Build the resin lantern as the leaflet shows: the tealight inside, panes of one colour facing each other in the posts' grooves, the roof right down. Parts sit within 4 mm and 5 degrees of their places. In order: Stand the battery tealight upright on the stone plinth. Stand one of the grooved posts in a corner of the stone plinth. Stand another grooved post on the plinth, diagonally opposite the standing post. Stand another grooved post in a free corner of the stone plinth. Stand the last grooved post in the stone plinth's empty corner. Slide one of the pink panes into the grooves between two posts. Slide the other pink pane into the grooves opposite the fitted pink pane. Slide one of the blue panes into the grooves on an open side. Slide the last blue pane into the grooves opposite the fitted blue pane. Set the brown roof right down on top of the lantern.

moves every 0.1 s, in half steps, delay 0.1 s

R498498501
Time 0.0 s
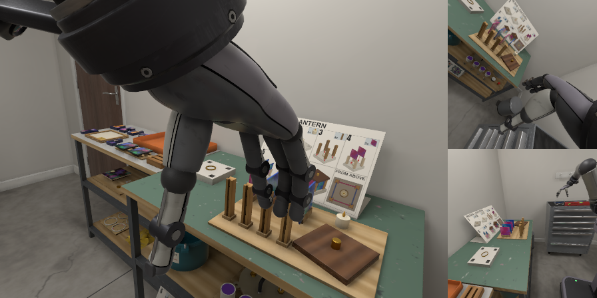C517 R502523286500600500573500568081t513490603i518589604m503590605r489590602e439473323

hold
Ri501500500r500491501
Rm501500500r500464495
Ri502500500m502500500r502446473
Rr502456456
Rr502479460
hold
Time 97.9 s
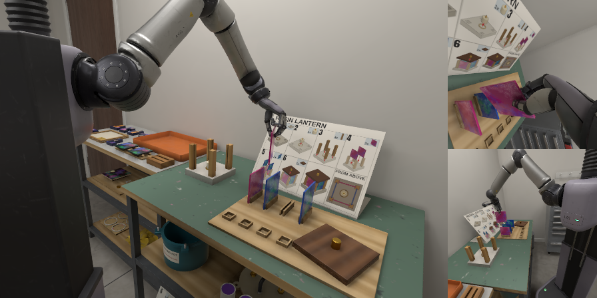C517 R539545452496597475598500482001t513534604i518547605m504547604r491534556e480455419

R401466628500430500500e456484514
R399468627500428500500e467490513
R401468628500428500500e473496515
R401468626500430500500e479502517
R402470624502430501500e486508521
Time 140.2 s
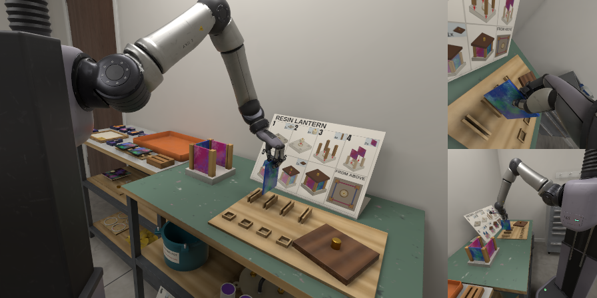C517 R541568440500600499579499439001t513535604i518548605m504548605r491534556e490465421

R418436595501500498500
R409436607
R403436612
R403436614
R403436612500500500500
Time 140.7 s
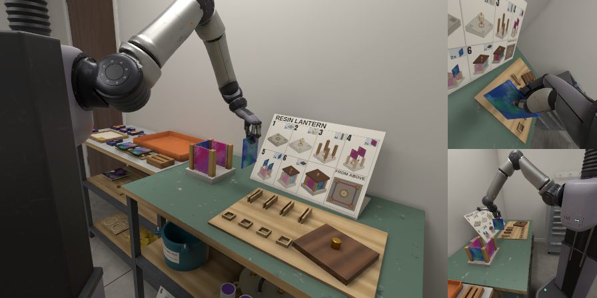C517 R523554463501600499579498439001t513535604i518548605m504548605r491534556e479460426

R404438610e447508545
R407444604
R417458593500500500500
R430474578
R451500555500500500500
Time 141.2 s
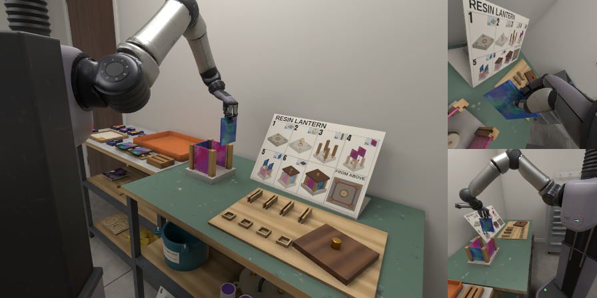C517 R504543485502600499579498439001t513535604i518548605m504548605r491534556e469463436

R472518532
R486528513
R495524503
R496514499
R499506498
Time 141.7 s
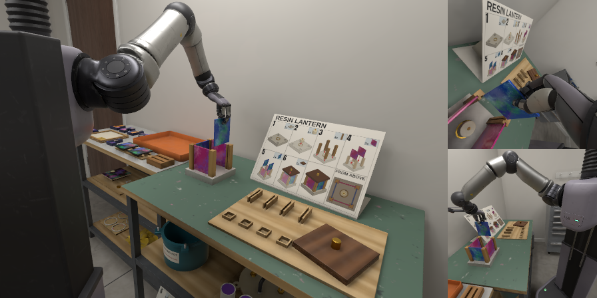C517 R501548490502600498579498439001t513535604i518548605m504548605r491534556e467468440

hold
hold
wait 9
R497500497
R497504497
R499508498
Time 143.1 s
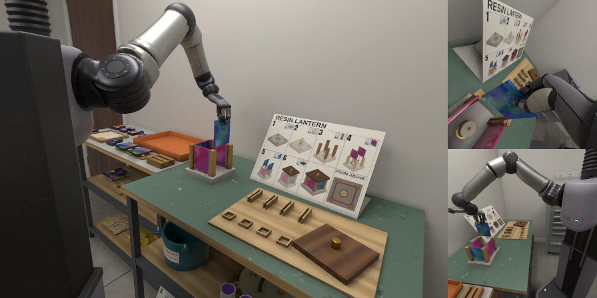C517 R501548490501600499579498439001t513535604i518548605m504548605r491534556e467468440

R499510498
R498512499
R498510499
R498506499
R499502498
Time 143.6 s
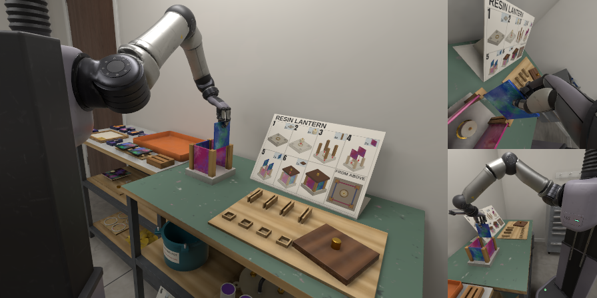C517 R501551490502600498579498439001t513535604i518548605m504548605r491534556e468469441

hold
hold
hold
R499512498
R498528499
R498548499e496526520
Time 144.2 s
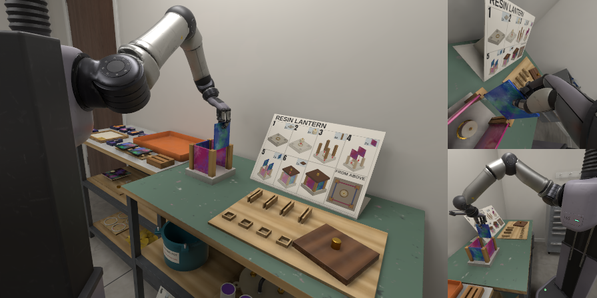C517 R501553490501600499579498439001t513535604i518548605m504548605r491534556e468470442

R498560499e495532524
R497568497e497538524
R497572497e499542525
R499570498
R499564498
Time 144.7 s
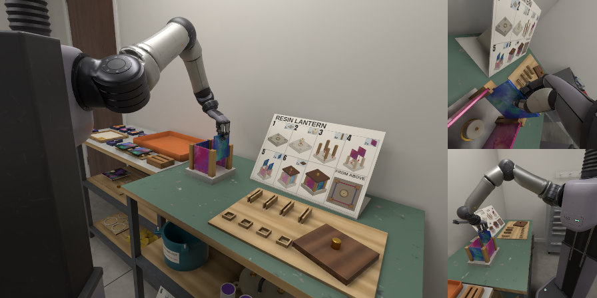C517 R501567490502600498579498439001t513535604i518548605m504548605r491534556e467478447

R499550498
R497536497
R499526498
R499518498
R499510498
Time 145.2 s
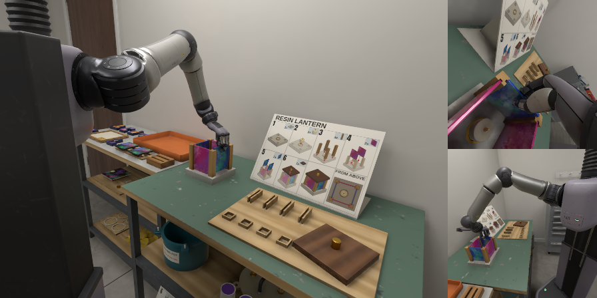C517 R501577490502600498579498439001t513535604i518548605m504548605r491534556e468484450

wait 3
Rt499501499i500497499m500498499
Rt499500500i500499500m500499500
Rt500499500i500502500m500502500
Rt500498500i500503500m500503500
Rt500497500i499504500m500505500
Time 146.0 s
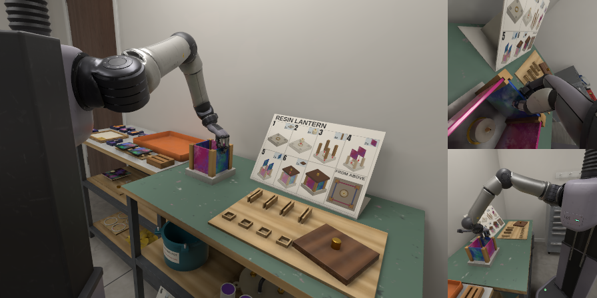C517 R501578490502600499579498439004t513533605i518549605m504549605r491534556e468484450

Rt500490500i500508500m500508500
Rt500483500i501514500m500514500
Ri502510500m501510500
hold
Ri501502500
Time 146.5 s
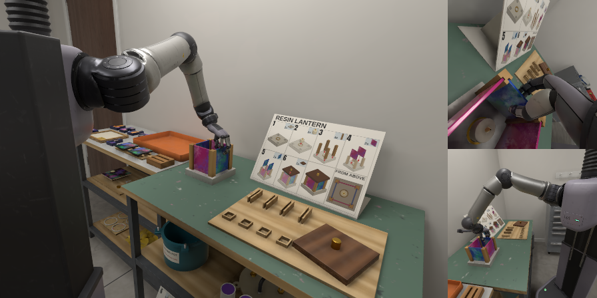C517 R501578490502600499579498439034t513516605i519563605m505563605r491534556e468484450

hold
hold
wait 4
R498480499
R499460496
R512444479500498500500
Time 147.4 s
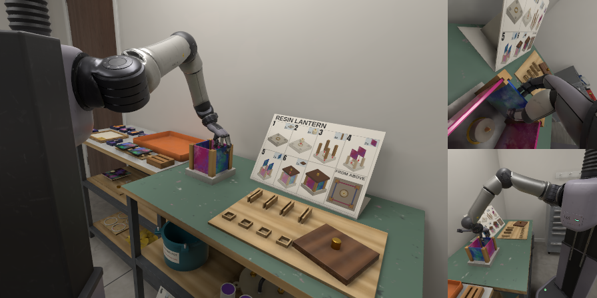C517 R501575490502600499579498439036t513515605i520564605m505563605r491534556e468483449

R527442458500496500500e514440465
R549462425500492500500e525438455
R567486398500490500500e533444451
R580508381500488500500e540454449
R584516374500488500500e541464451
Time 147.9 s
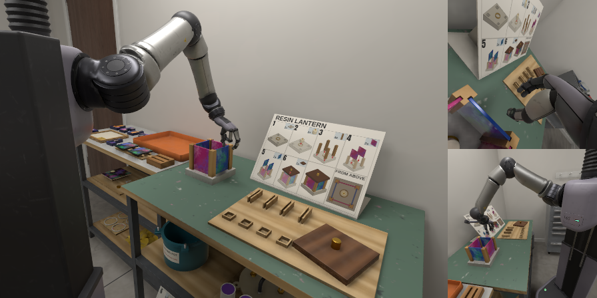C517 R512569474502600499582498443036t513515605i520564605m505563605r491534556e473470439

R585520372500488500500e537472457
R583520370500488500500e534478462
R583520370500486500500e530488467
R585520371500486500500e528496475
R585520371500486500500e527506485
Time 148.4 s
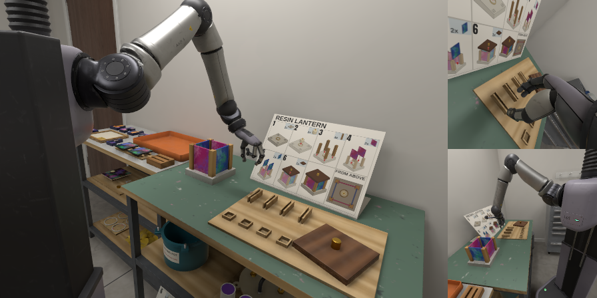C517 R531574446501600500588499452036t513515605i520564605m505563605r491534556e481466431

R585520372500488500500e524516496
R584520374500488500500e523530509
R583518376500488500500e543532489
R584516374500488500500e576520439
R585518372500488500500e598512391
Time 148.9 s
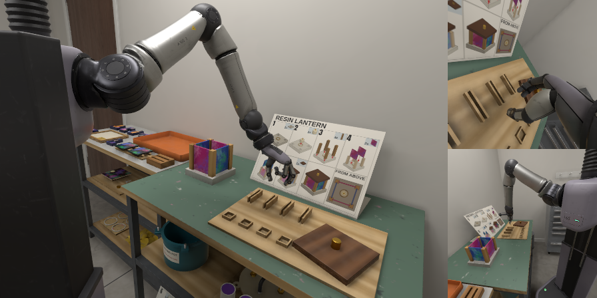C517 R550578418501600500592499460036t513515605i520564605m505563605r491534556e489470427

R585520371500486500500e601516367
R585522372500484500500e584526374
R579522377498486499500e566536392
R575524384498486499500e554544405
R564528402498488499500e544550425
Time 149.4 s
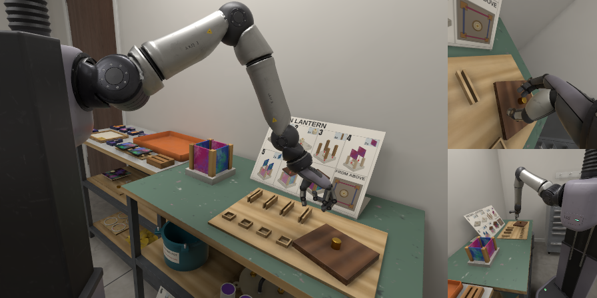C517 R569584388500600500596500471036t513515605i520564605m505563605r491534556e506476401

R552534419e535554452
R534538445498494499500e526554474
R519538470e520548487
R508526488e512530495
Re506516500
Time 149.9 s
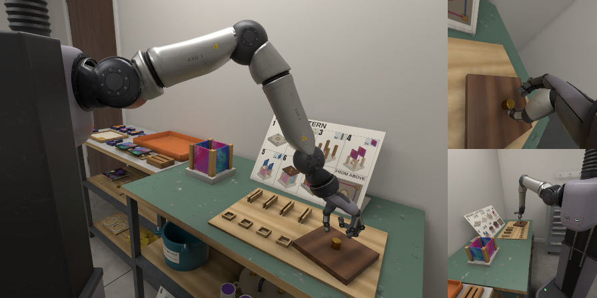C517 R575591379499600500597501474036t513515605i520564605m505563605r491534556e512486394

R498500499501500498500
hold
hold
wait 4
R499498504
hold
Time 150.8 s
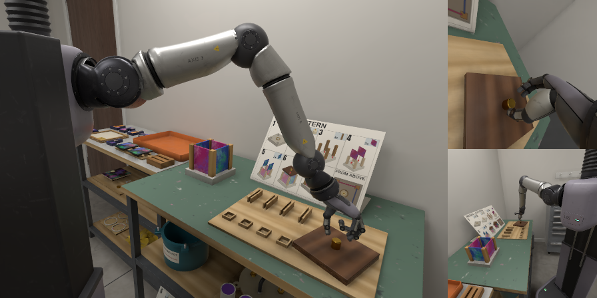C517 R575592379500600500597500474036t513515605i520564605m505563605r491534556e512486394

hold
hold
R498510501
R495522503
R497532503e508532509
R497532503e507532510
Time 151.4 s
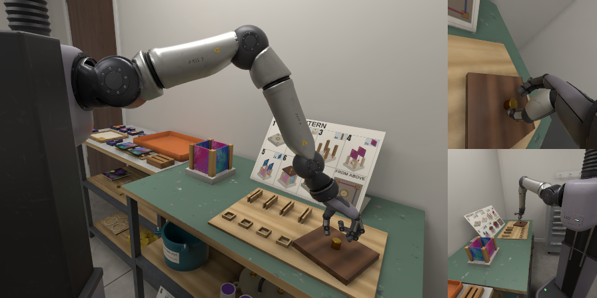C517 R575594379500600500597500474036t513515605i520564605m505563605r491534556e513489395

R498522501e506526508
R498510501e503514503
Re502506501
hold
hold
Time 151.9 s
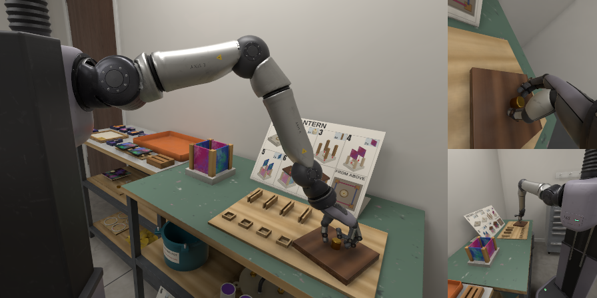C517 R575598379500600500597500474036t513515605i520564605m505563605r491534556e514491396

hold
Rt501512500i498496501m498495501
Rt501511500
Rt501512500i499496501
Ri500495501m500495501
Rt501511499i500495500m500495501
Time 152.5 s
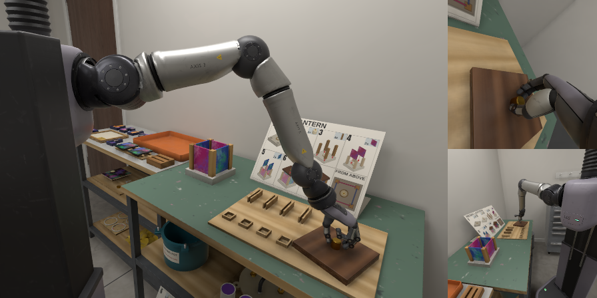C517 R575598379500600500597500474022t514525605i518560607m503559606r491534556e514491396

Rt501514497i500493499m500494500
Rt500515496i499492499m500493499
Rt499512497i499492499m500492498
Rt498509497i499492498
Rt498506498
Rt497504498i500494498
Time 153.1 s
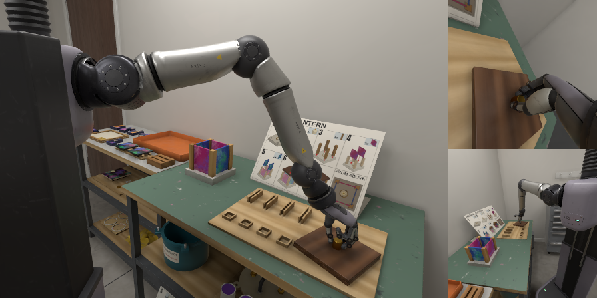C517 R575598380500600500597500474014t513527605i518553606m502555607r491534556e514491396

Rt496503498
Ri500496499
hold
hold
R498486499t498508498
R498478499t499512498e495486503
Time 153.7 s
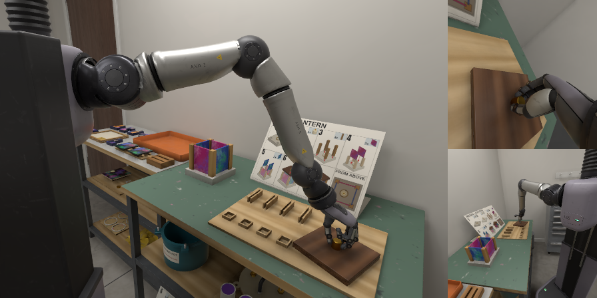C517 R575598379500600500597500474015t512526605i518551606m502554607r491534556e514491396

R499476502t499515497i500497499e497488503
Rt501516496e497492503
R499490502t501518494
Rt501516495m501492497
R498496499
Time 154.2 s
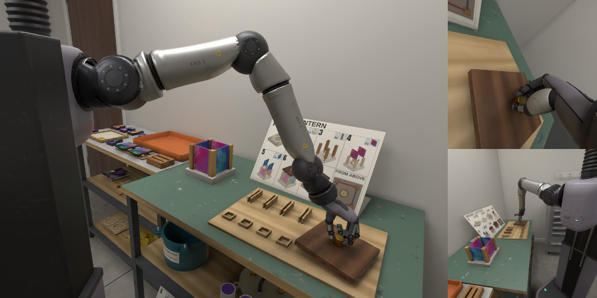C517 R575595379500600500597500474013t511529605i519553606m502557608r491534556e513489397

hold
R496486501
R495468503e492478506
R488446513500498500500e482458518
R477426529e472442533
R460420553500498500500
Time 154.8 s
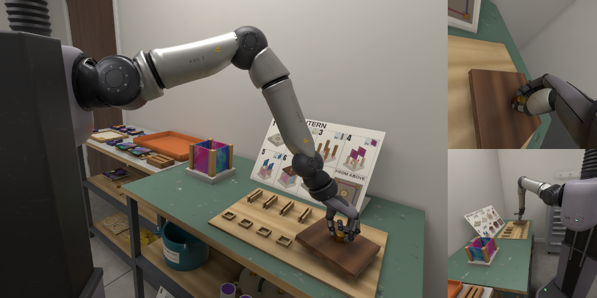C517 R574589380500600500597500475013t511530605i519553606m502557608r491534556e510483399

R440424578500496500500
R425436603
R412452616498494499500
R406464625498494499500
R403470626498494499500
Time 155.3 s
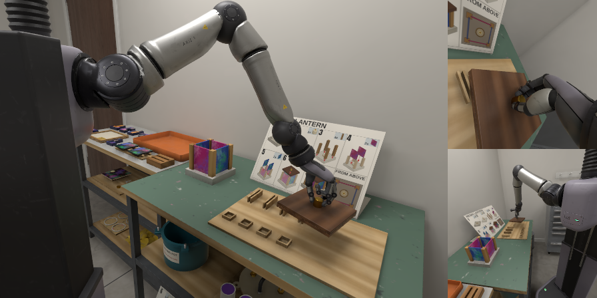C517 R561575400501600500597499477013t511530605i519553606m502557608r491534556e495470419

R403472626499494502500
R404472624499494502500
R404472624500494500500
R404472624498494499500
R404472624
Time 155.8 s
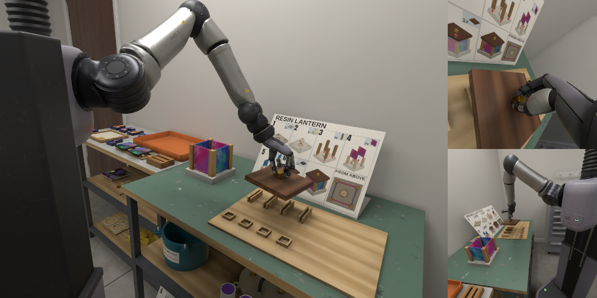C517 R541569427501600499598498481013t511530605i519553606m502557608r491534556e469467439

R404472624498494499500
R404472624500494500500
R404470622500494500500
R404470622500494500500
R404470622
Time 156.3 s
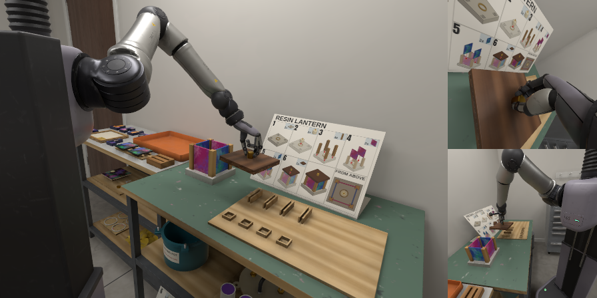C517 R519563458502600498599498486013t511530605i519553606m502557608r491534556e440471446

R404470624500494500500
R404470624500494500500e433522495
R407472621498494501500e458512494
R411474614498494499500e483502495
R421482602e500502500
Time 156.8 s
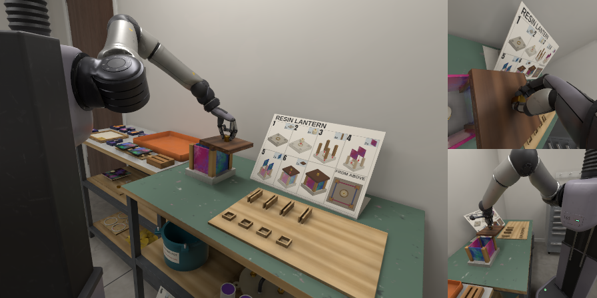C517 R501558483502600497599498489013t511530605i519553606m502557608r491534556e425476446

R433494587e511504505
R450508565502498501500e518508511
R470522539e517512513
R484526518e511514512
R493526504500498500500e505516510
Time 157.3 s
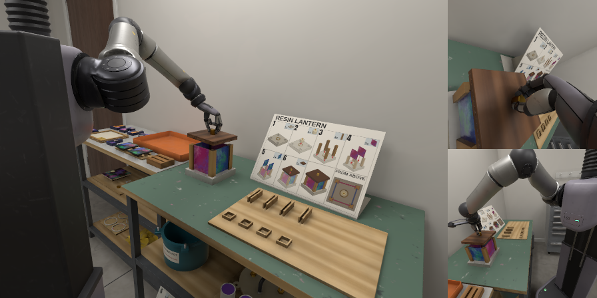C517 R490559499502600497600497491013t511530605i519553606m502557608r491534556e428478448

R496518499
hold
hold
hold
hold
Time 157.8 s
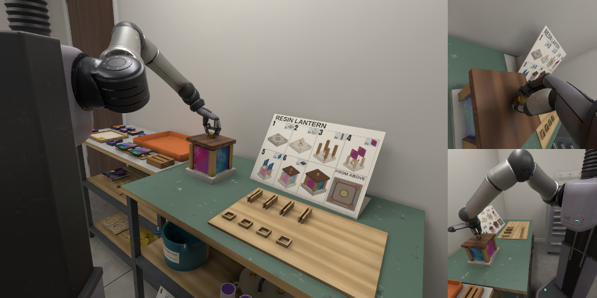C517 R490563499502600497600497492013t511530605i519553606m502557608r491534556e428479449

hold
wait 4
R499496496
hold
hold
R497496497
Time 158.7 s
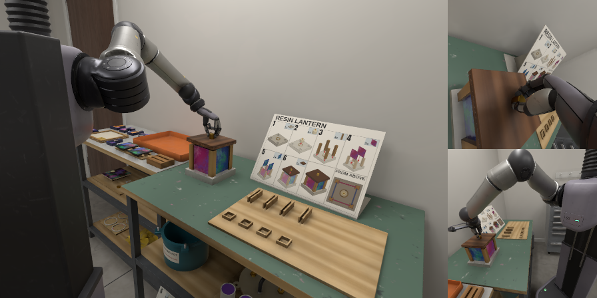C517 R490563499502600497600498492013t511530605i519553606m502557608r491534556e428479449

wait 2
R497498497501500498500
R496500499499500496500e502500501
R496502499499498496500
R496502499499498496500
R496502499499498496500e502500501
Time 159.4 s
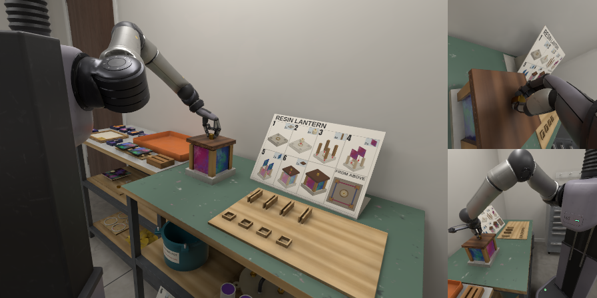C517 R489563499504600497600495493013t511530605i519553606m502557608r491534556e428479449

R496504499499498496500e504500501
R496504499e506500502
R498506499e506502502
R499508498e505504504
R499508498e503504503
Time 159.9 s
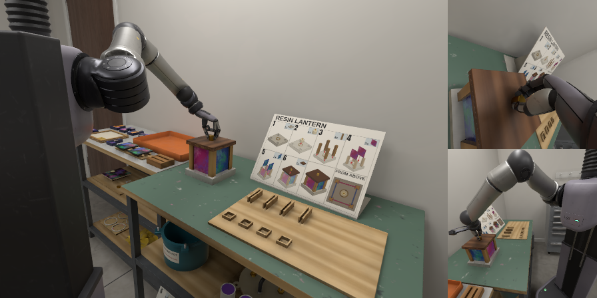C517 R489565499506600496600494494013t511530605i519553606m502557608r491534556e429480449

R497508497e501506504
R497508497e501508504
Re499506502
hold
R499498498
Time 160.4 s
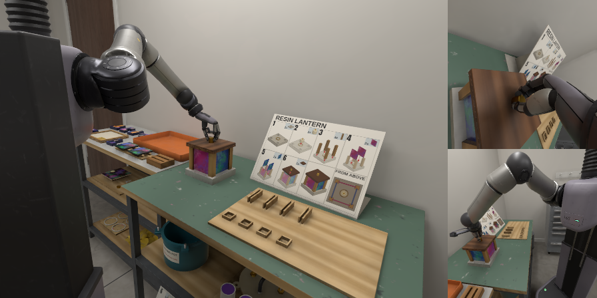C517 R489567499506600496600494494013t511530605i519553606m502557608r491534556e429481450

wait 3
Rt499500499i500496499m501493498
Rt499500500i500499500m500498500
Rt500499500i500501500m500501500
Rt501500500i500503500m500503500
Rt500498500i499504500m500504500
Rt500497500i499505500m499505500
Rt501488499i500510499m501508498
Rt501486499i501510499m502507497
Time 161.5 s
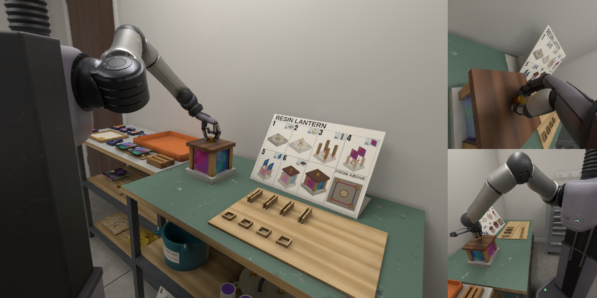C517 R489567499506600496600494494025t511524605i518559606m502563608r491534556e429481450

Rt501489499i501507499m503503497
hold
Ri501500500
hold
Rt501500500
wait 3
R499482498t500491500i500509500m500508500
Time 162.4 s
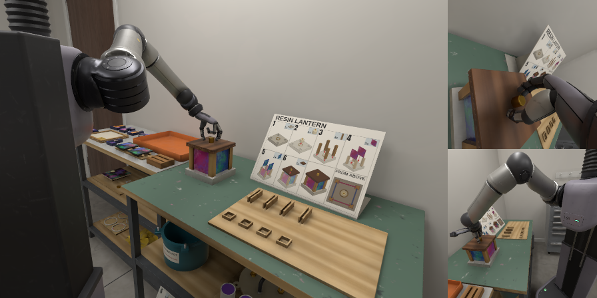C517 R489567499506600496600493494041t513513604i520566605m505566605r491534556e429481450

R499462498t500490500i500510500m500509500
R497438497
R495420494
R495400488e507432462
R492388477e508420450
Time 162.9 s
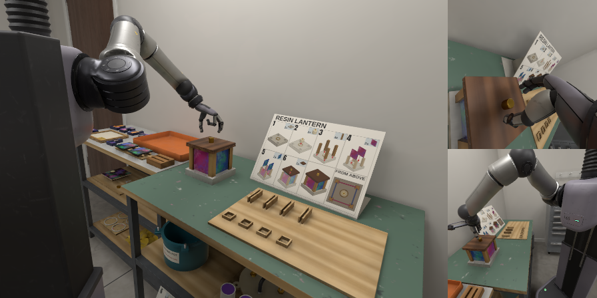C517 R489554498506600497600493494059t513503604i520575605m505575605r491534556e428473445

R484394454e508410436
R475412435e507412425
R470438425e509422424
R471458427e503440430
R476474439e503456445
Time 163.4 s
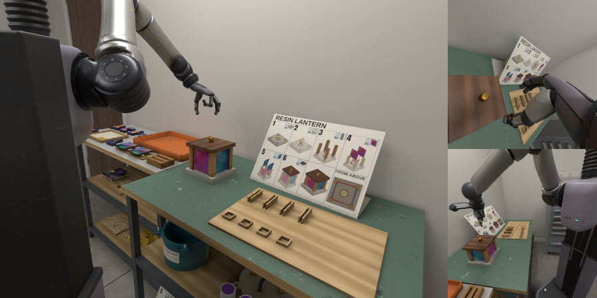C517 R484536485506600497600493494060t513503604i520576605m505575605r491534556e430455430

R482482455e508468459
R489490474e509480476
Re507492490
hold
hold
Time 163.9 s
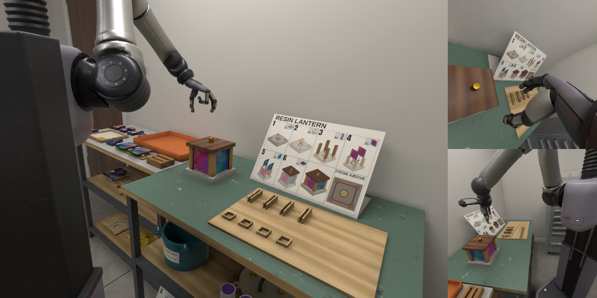C517 R482535480506600496600494494060t513503604i520576605m505575605r491534556e431451424

R498498499
hold
hold
hold
hold
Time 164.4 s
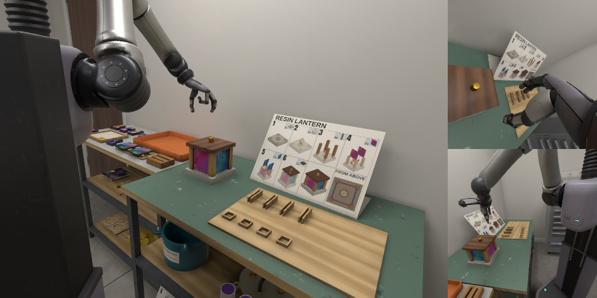C517 R482535480506600496600494494060t513503604i520576605m505575605r491534556e431451424

hold
hold
hold
hold
hold
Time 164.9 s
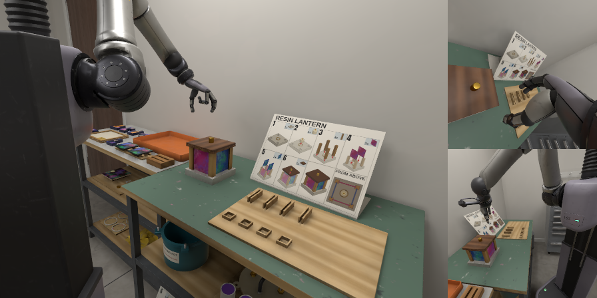C517 R482535480506600496600494494060t513503604i520576605m505575605r491534556e431451424

done
